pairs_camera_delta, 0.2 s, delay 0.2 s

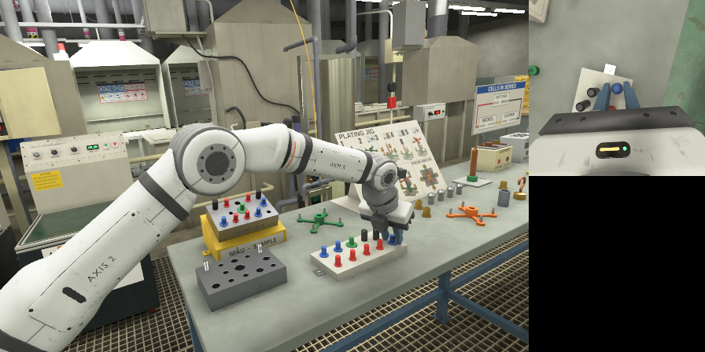R 325 155 748, 40 74 54, 70 14 -70, 24. Base. Camera 415, -9 -96 -26

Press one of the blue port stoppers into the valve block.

position x=-1 y=+0 z=+1 rotation rx=+0.1 ry=-0.1 rz=-0.2 grip=-24 | base forward=+0 left=+0 turn_left=+0.0
